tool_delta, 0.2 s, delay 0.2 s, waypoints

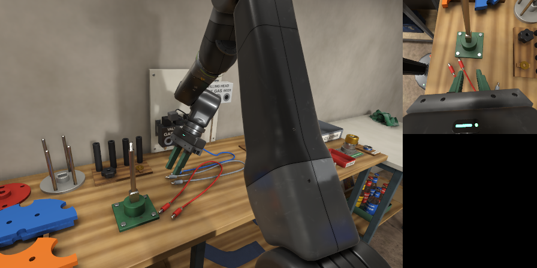R -61 368 585, -40 86 -32, -63 0 77, 30. Camera 1360, 3 39 92, 100 -7 0

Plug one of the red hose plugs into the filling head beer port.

R510485517508497484500
